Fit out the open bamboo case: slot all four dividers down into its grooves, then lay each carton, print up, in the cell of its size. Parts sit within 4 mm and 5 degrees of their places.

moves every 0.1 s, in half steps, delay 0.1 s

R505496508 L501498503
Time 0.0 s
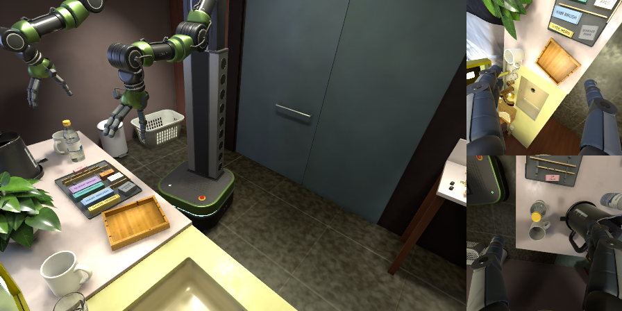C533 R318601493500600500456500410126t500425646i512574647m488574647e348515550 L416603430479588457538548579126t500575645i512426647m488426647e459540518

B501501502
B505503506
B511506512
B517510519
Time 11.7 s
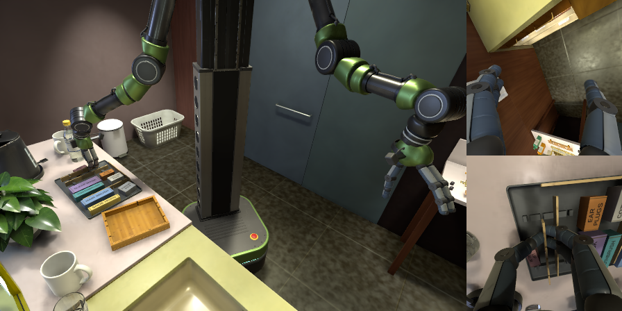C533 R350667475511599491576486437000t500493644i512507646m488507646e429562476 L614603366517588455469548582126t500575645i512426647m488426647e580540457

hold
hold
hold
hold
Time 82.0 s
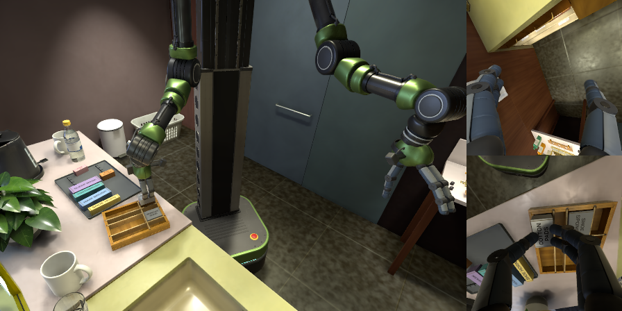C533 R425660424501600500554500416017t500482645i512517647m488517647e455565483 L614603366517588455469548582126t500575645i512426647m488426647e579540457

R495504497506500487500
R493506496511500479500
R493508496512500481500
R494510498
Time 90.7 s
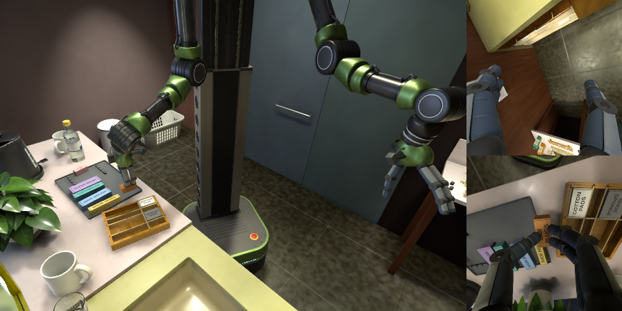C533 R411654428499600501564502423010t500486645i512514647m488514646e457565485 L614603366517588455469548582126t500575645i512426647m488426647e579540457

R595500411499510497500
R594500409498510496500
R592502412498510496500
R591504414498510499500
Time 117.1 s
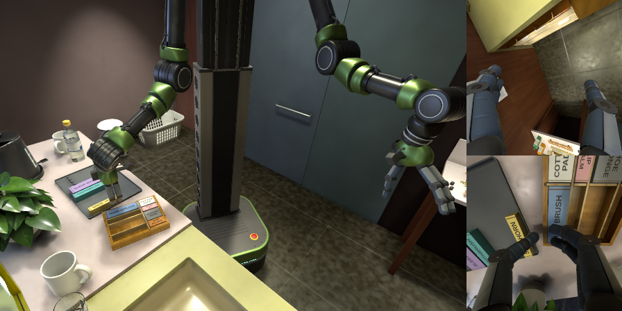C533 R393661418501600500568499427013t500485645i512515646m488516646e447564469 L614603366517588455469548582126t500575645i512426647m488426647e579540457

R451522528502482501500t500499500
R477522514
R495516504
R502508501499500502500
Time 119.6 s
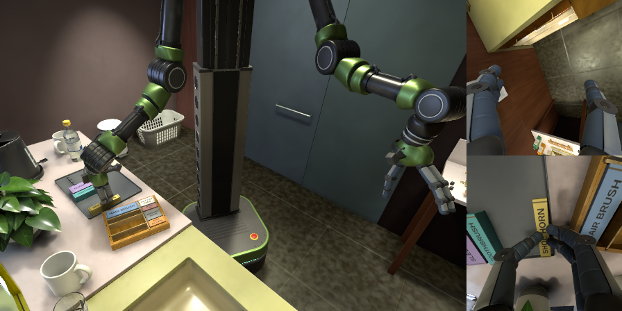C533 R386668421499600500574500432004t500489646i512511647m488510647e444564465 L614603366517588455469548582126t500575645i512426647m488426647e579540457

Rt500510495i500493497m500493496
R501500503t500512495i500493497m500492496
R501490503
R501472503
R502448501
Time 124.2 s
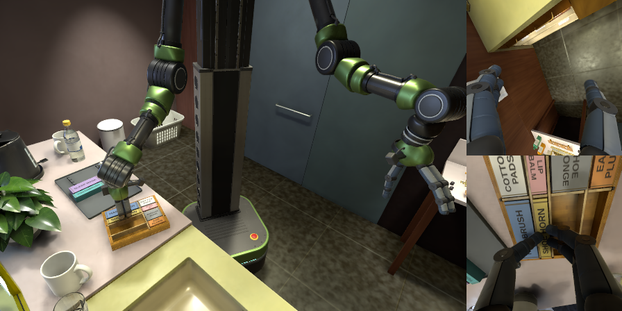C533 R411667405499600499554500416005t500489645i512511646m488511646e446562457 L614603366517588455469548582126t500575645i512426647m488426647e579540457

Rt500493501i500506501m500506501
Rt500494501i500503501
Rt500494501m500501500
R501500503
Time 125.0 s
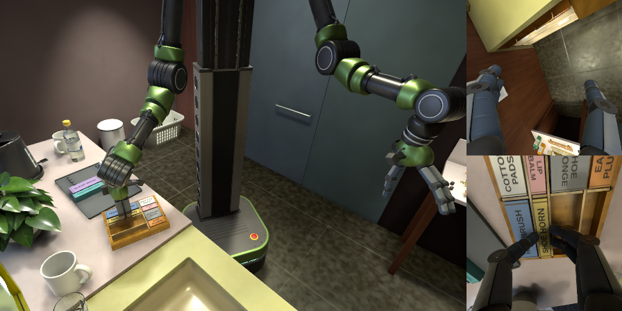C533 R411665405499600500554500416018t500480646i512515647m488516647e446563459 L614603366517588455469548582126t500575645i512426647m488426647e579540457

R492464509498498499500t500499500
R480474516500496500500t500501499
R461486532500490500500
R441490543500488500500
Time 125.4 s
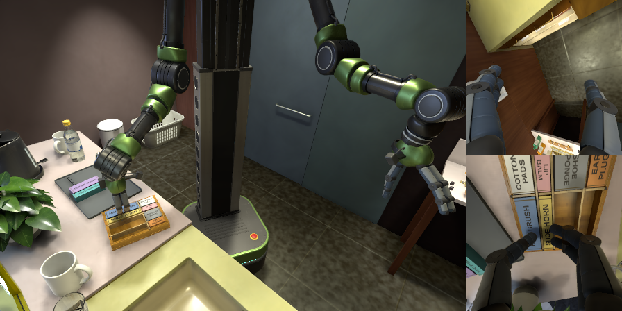C533 R406660408500600499558500418020t500480646i512517647m488518647e447564463 L614603366517588455469548582126t500575645i512426647m488426647e579540457

R423496557500484500500t500501500
R412498567500484500500
R404498572500484500500
R403498573500484500500
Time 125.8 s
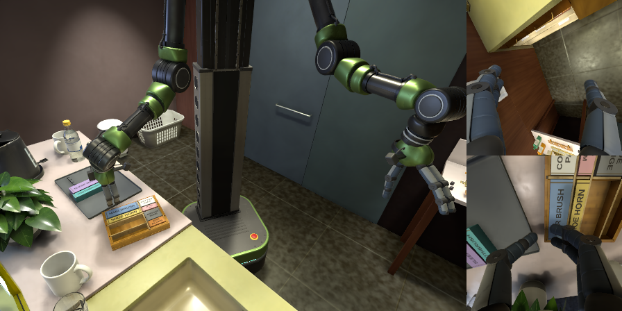C533 R393660417501600499564499423020t500481646i512517647m488518647e447564468 L614603366517588455469548582126t500575645i512426647m488426647e579540457

R402498575501484503500
R403500573501484503500
R404502572501484503500
R410504566502484501500
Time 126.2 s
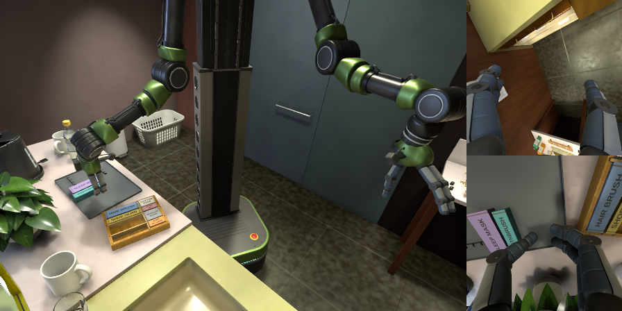C533 R374660431501600499572499431020t500481646i512517647m488518647e444564470 L614603366517588455469548582126t500575645i512426647m488426647e579540457

R427510555502486501500
R447516542502490501500
R469522525499494502500
R488524511
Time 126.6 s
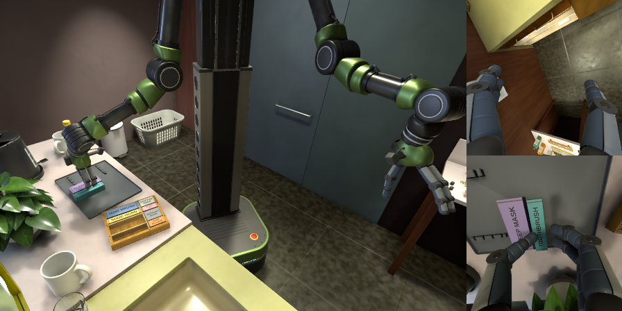C533 R365663438501600500576499435020t500481646i512517647m488518647e440563468 L614603366517588455469548582126t500575645i512426647m488426647e579540457

R498516503
hold
hold
R501500503
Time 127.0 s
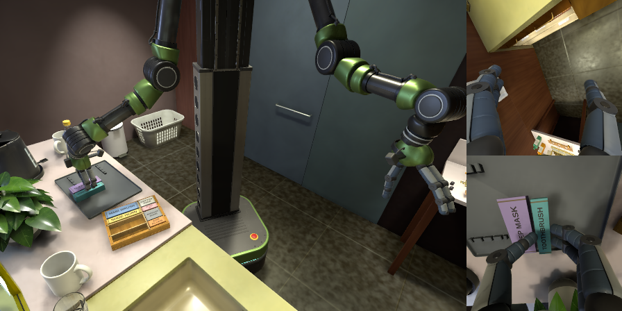C533 R364665438500600500576500435020t500481646i512517647m488518647e438563468 L614603366517588455469548582126t500575645i512426647m488426647e579540457

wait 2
R501506503
R501512503
R499516502
R499514502
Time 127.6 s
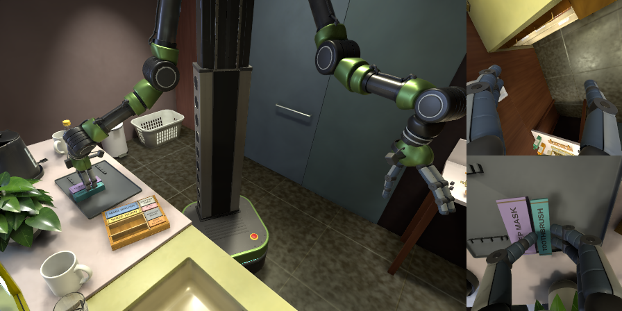C533 R364667438500600500576499435020t500481646i512517647m488518647e437563467 L614603366517588455469548582126t500575645i512426647m488426647e579540457

R499512502
R501508503502498501500
hold
hold
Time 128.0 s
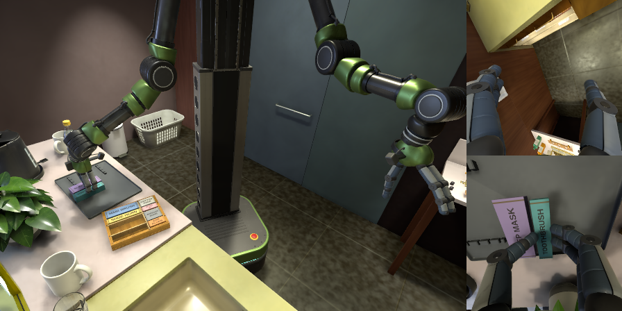C533 R364669438500600500577500436018t500482645i512517647m488518647e436563466 L614603366517588455469548582126t500575645i512426647m488426647e579540457

hold
Rt500503501i500495500m500496500
Rt500504501i500494500m500495500
Rt500504500i500497500m500495500
Rt500502499i500497499m500498499
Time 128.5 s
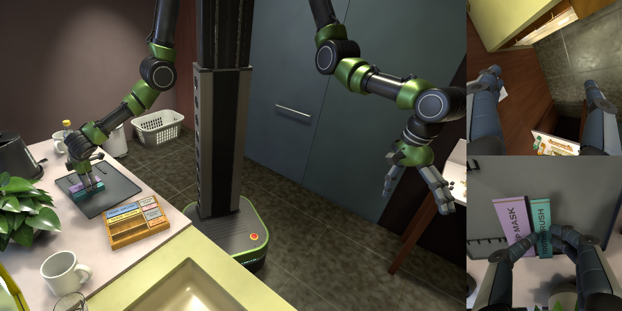C533 R364668438499600500577501436015t500484646i512516648m488516647e436563466 L614603366517588455469548582126t500575645i512426647m488426647e579540457

Rt500506497i500494497m500496498
hold
Rt500506498i500494498m500495498
R502494501t500506498i500495499m500496499
R503482502i500494499m500495499
R501460503t500507497i500494498
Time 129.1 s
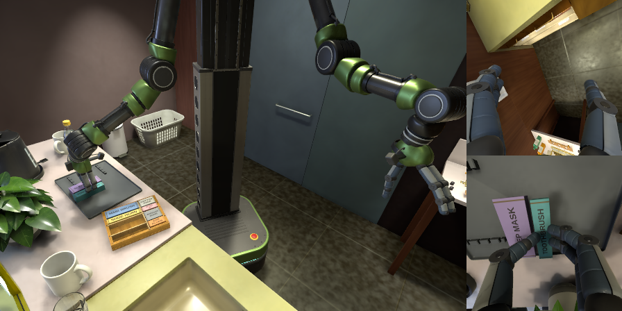C533 R364668438500600500577500436011t500486645i512514647m488514646e437563466 L614603366517588455469548582126t500575645i512426647m488426647e579540457

R502440501
R509434494498502499500t500509497i500492497m500493498
R521444485498506499500
R542460468500508500500
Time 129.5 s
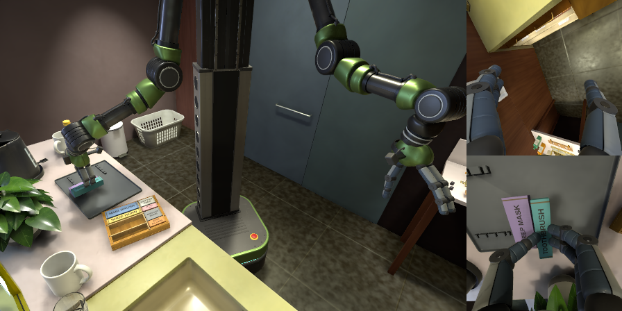C533 R366658437500600500576500435010t500486645i512514647m488514647e442564470 L614603366517588455469548582126t500575645i512426647m488426647e579540457

R562474447500512500500
R583486430500512500500
R593494417500514500500
R600498415500514500500
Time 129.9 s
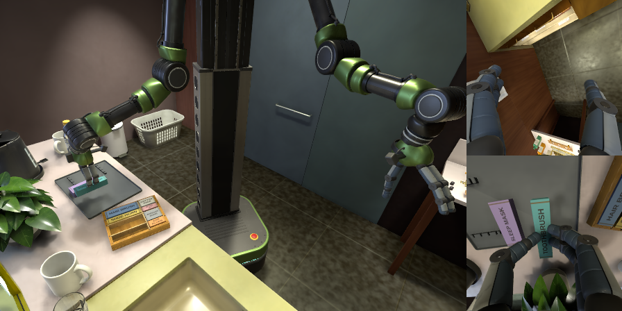C533 R376654428499600500572500430010t500486645i512513647m488514647e446564470 L614603366517588455469548582126t500575645i512426647m488426647e579540457

R602500411498514499500
R602500411498514499500
R602498411498514499500
R604500412499514497500
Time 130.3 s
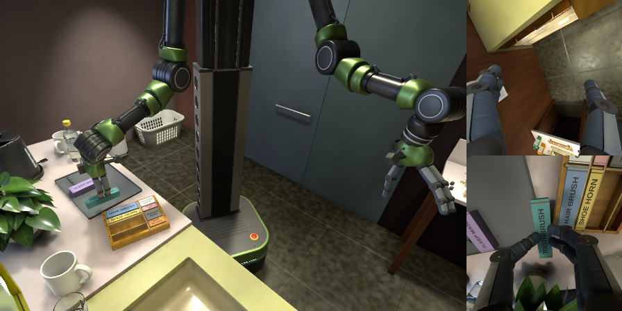C533 R396654410499600500565501424010t500486645i512513647m488514647e447564466 L614603366517588455469548582126t500575645i512426647m488426647e579540457

R602500411499514497500
R601502413499514497500
R593504417498512499500
R577510433498510499500
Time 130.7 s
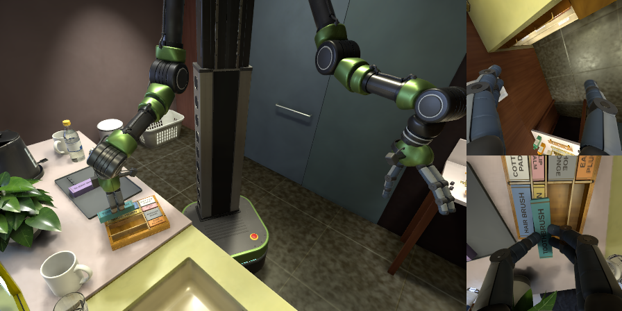C533 R414655395499600500558501419010t500486645i512513647m488514647e447562456 L614603366517588455469548582126t500575645i512426647m488426647e579540457

R557518451499508497500
R533524474499506497500
R515524491
R503516499
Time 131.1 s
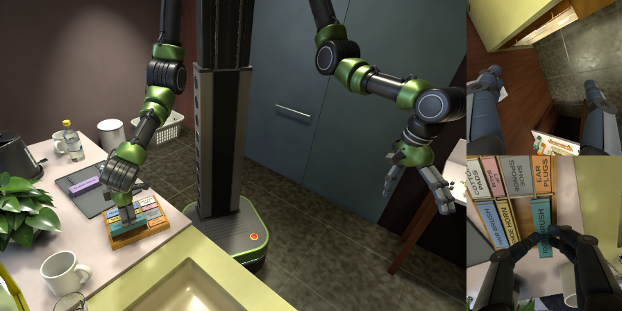C533 R422658388500600500555501417010t500486645i512513647m488514647e447560447 L614603366517588455469548582126t500575645i512426647m488426647e579540457

hold
hold
R501498503
hold
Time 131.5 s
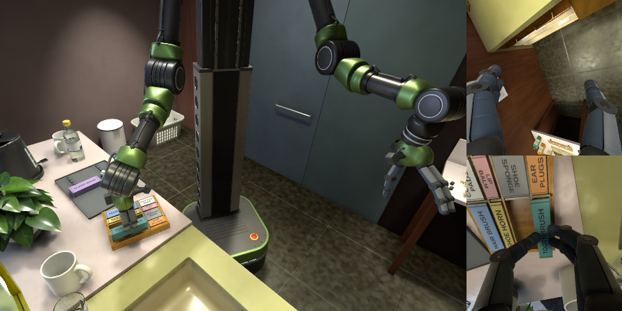C533 R422660388500600500555500416010t500486645i512513647m488514647e447559446 L614603366517588455469548582126t500575645i512426647m488426647e579540457

hold
R498498503498502499500
R496498502495502497500
R496502502498502492500
R496504502502500489500
R497506501505500492500
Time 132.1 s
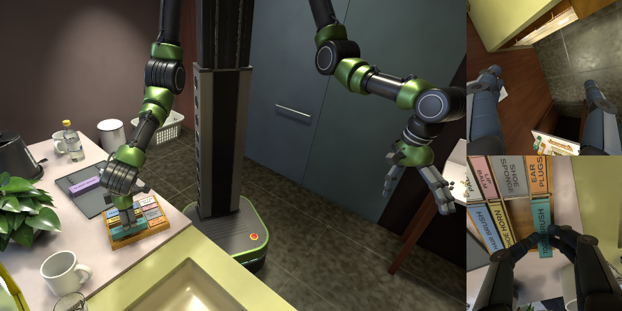C533 R422660388503600499554497416010t500486645i512513647m488514647e446559446 L614603366517588455469548582126t500575645i512426647m488426647e579540457

R499508502
R498508499
R497506501
R496504500
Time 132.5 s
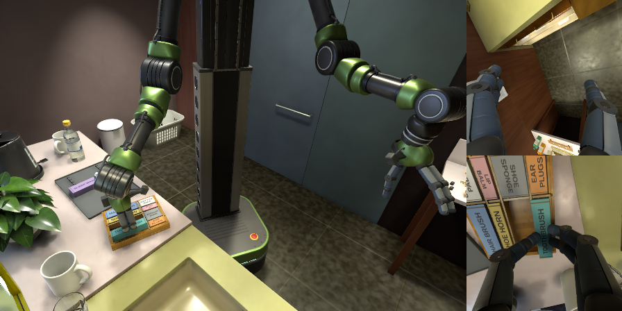C533 R421662388506600501554498416010t500486645i512513647m488514647e445558443 L614603366517588455469548582126t500575645i512426647m488426647e579540457

R497502501499500502500
R500502500498500503500
R502504501496500507500
R503506502495500508500
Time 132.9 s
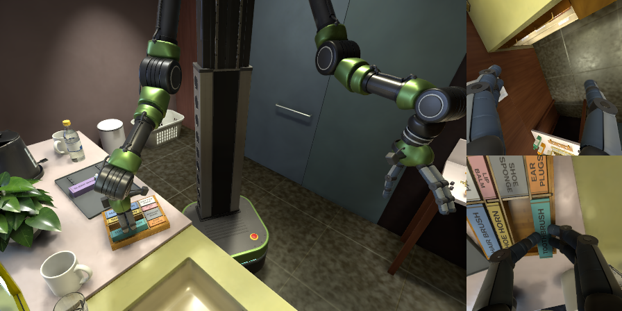C533 R421663388504600500554498416010t500486645i512513647m488514647e445558442 L614603366517588455469548582126t500575645i512426647m488426647e579540457

R502506504
R502502504495500504500
R501500503
hold
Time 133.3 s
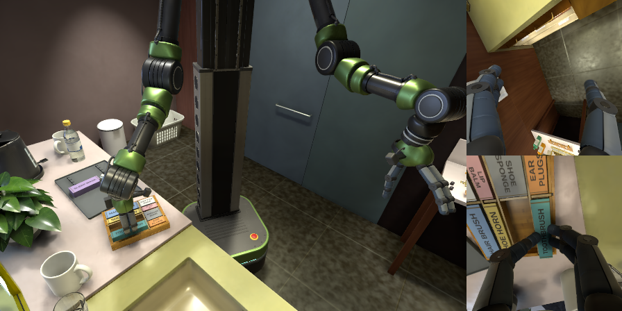C533 R422664388501600498554498416010t500486645i512513647m488513647e446559445 L614603366517588455469548582126t500575645i512426647m488426647e579540457

hold
R499504502
R501512503
R501516503
R501516503
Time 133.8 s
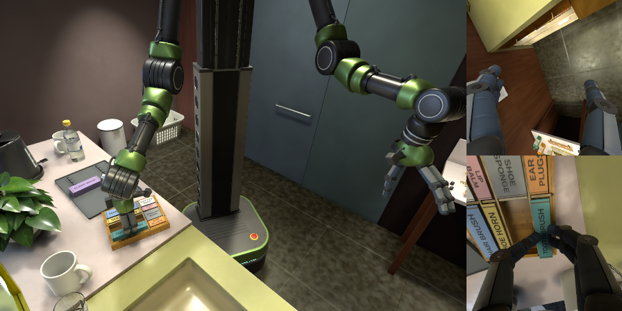C533 R422666388501600497554497416010t500486645i512513647m488514647e446558443 L614603366517588455469548582126t500575645i512426647m488426647e579540457

R499510502
R499504502m500494497
R501500503t500505498i500495498m500496498
Rt500499499i500501499m500501499
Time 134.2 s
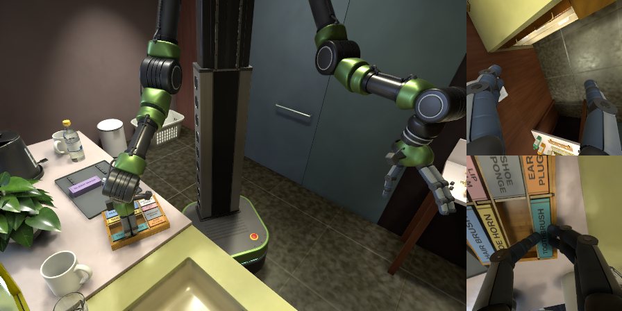C533 R422667388501600498554497416010t500486645i512513647m488514647e445557441 L614603366517588455469548582126t500575645i512426647m488426647e579540457

Rt500495501i500504500m500504500
Rt500494501i500505500m500505500
Rt500494501
Rt500495501m500502500
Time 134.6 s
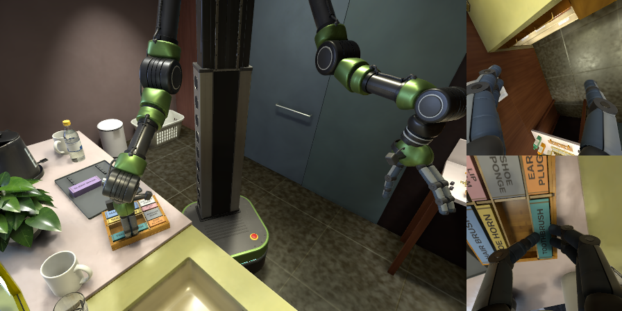C533 R422667388501600497554497416018t500483645i512518647m488518646e445557441 L614603366517588455469548582126t500575645i512426647m488426647e579540457

R500494504t500495501
R500486504
R499472502
R499460502t500496500i500505500m500505500
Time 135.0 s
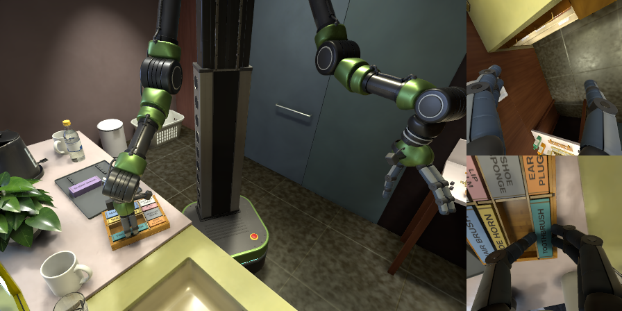C533 R421665388501600498554497416023t500478646i512518647m488518646e446558444 L614603366517588455469548582126t500575645i512426647m488426647e579540457

R492462509t500495500i500507500m500507500
R483472520502496501500
R461486539502492501500
R441492555502490501500
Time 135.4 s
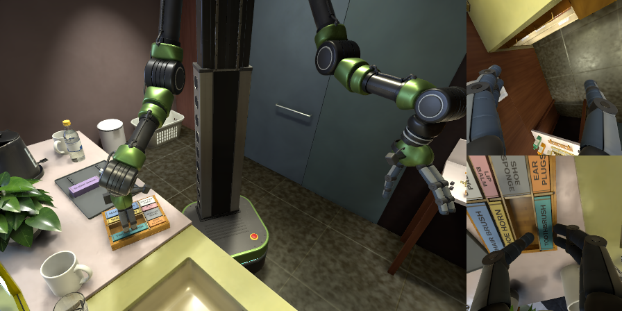C533 R419660390501600498555498417033t500474646i512524647m488524646e446561450 L614603366517588455469548582126t500575645i512426647m488426647e579540457

R422496573500488500500
R410496585500488500500
R404498590500488500500
R403498592501488503500
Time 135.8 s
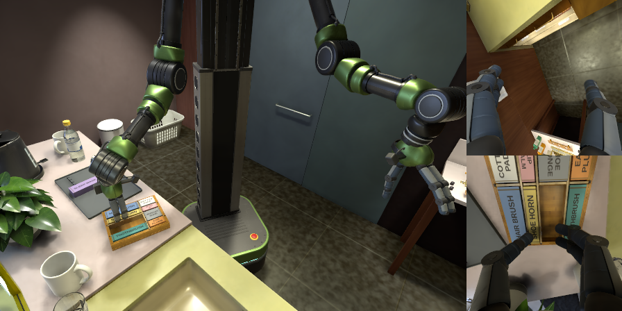C533 R406660402502600498561498421035t500474646i512525647m488525646e446563461 L614603366517588455469548582126t500575645i512426647m488426647e579540457

R403500592501488503500
R403500592501488503500
R401500591501488503500
R401498591502488504500
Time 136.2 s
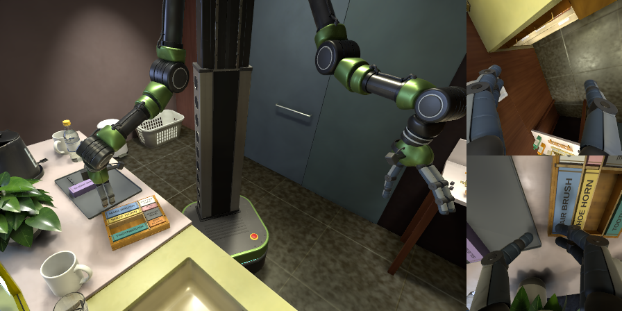C533 R388660418502600499566498425035t500474646i512525647m488525646e445564468 L614603366517588455469548582126t500575645i512426647m488426647e579540457

R401498591502488504500
R401498591501488503500
R403502588501488503500
R409504582501488503500
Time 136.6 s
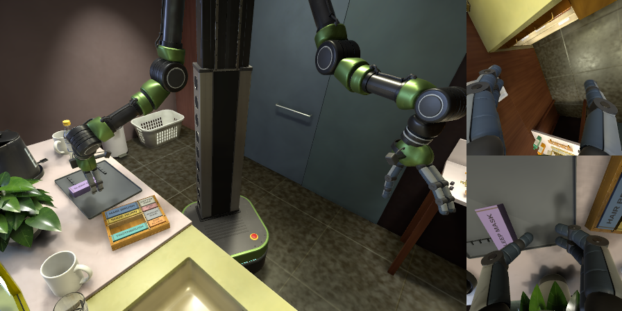C533 R369660436501600499572499431035t500474646i512525647m488525646e442564470 L614603366517588455469548582126t500575645i512426647m488426647e579540457

R425510568502490501500
R446516551502492501500
R469522530
R487524513
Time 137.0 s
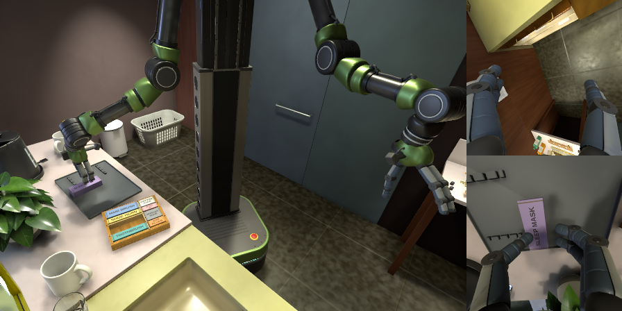C533 R358663445501600500576499435035t500474646i512525647m488525646e437563469 L614603366517588455469548582126t500575645i512426647m488426647e579540457

R497518505
hold
R502500501
hold
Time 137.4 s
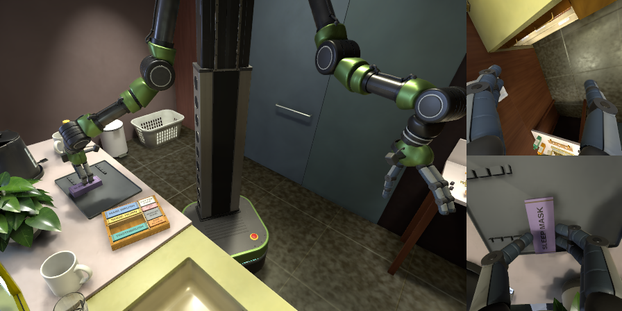C533 R357665446500600500576500435035t500474646i512525647m488525646e435563468 L614603366517588455469548582126t500575645i512426647m488426647e580540457

hold
R501506503
R501514503499498502500
R499520502
R499518502
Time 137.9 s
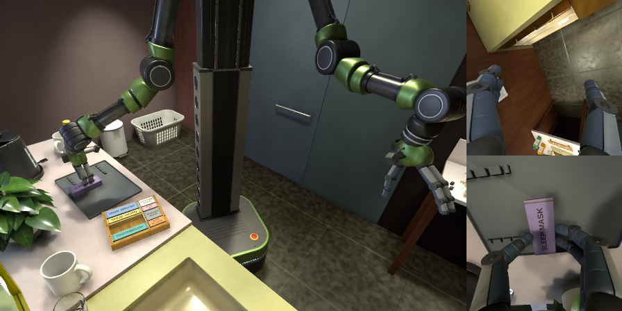C533 R357666446500600500576500436035t500474646i512525647m488525646e434562468 L614603366517588455469548582126t500575645i512426647m488426647e579540457

R499512502
R501506503
hold
hold
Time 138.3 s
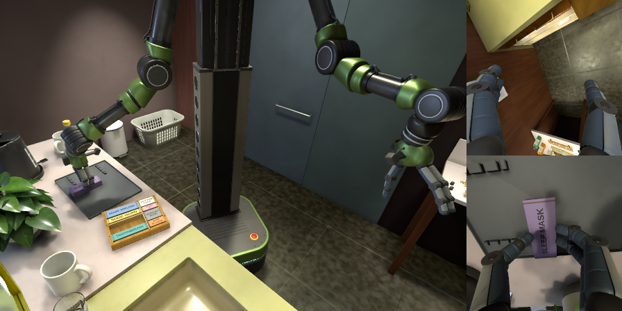C533 R357669446499600500577500436034t500474646i512525647m488525646e433562467 L614603366517588455469548582126t500575645i512426647m488426647e579540457

Rt500499500
Rt500505500i500495500m500495500
hold
Ri500495500
Rt500505500i500500499m500495500
R503504502t500504499i500496499m500497499
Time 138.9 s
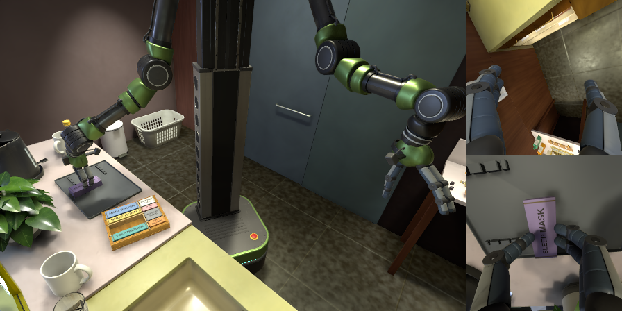C533 R357668446499600500577501436029t500477646i512523647m488522647e433562467 L614603366517588455469548582126t500575645i512426647m488426647e579540457

Rt500508497i500493498m500494498
Rt500511496i500491498m500492498
Rm500492498
R502500504
R502490504t500510497
R502472504
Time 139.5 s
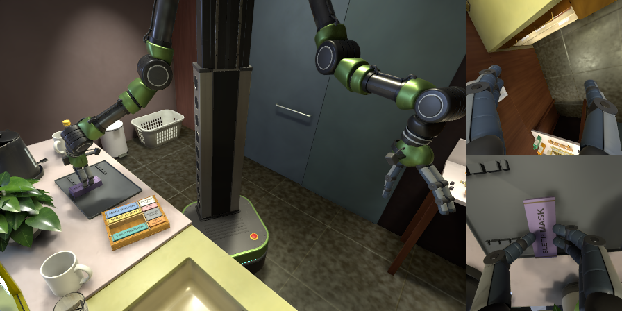C533 R357668446500600500577500436027t500478645i512521646m488522647e433562467 L614603366517588455469548582126t500575645i512426647m488426647e579540457

R499448502
R505436496
R515438491500502500500
R534452477500506500500
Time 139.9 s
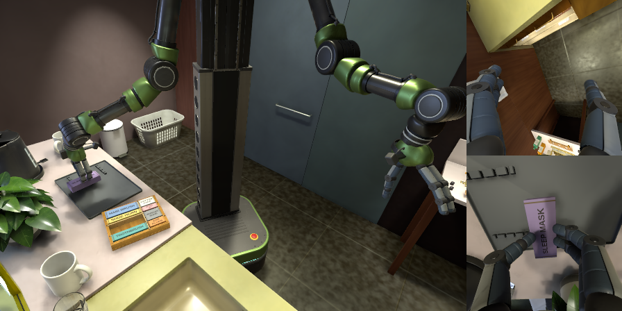C533 R358658445499600500576500435027t500478645i512521647m488522647e439564470 L614603366517588455469548582126t500575645i512426647m488426647e579540457

R553468458500510500500
R575482439501514498500
R591490425500514500500
R601496417498514499500
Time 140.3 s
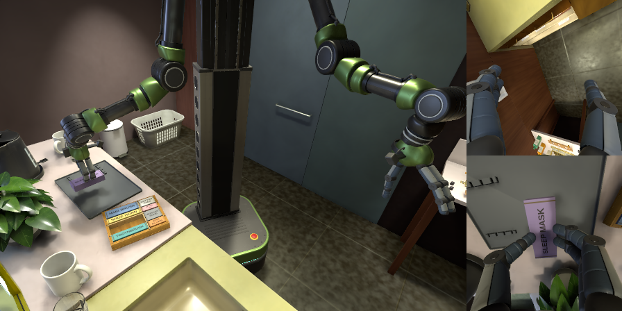C533 R372654434499600500571501429027t500478645i512521647m488522647e445564471 L614603366517588455469548582126t500575645i512426647m488426647e579540457

R605498415498514499500
R606500413499514497500
R607500414499514497500
R606500413498514499500
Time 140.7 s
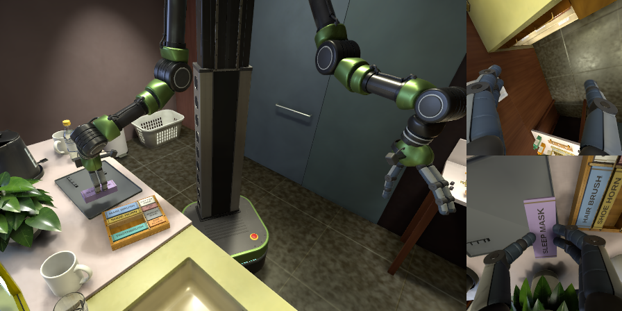C533 R390654418499600500565501424027t500478645i512521647m488522647e448564470 L614603366517588455469548582126t500575645i512426647m488426647e579540457

R606500413498514499500
R603500414498514499500
R602502416499514497500
R590510427499512497500
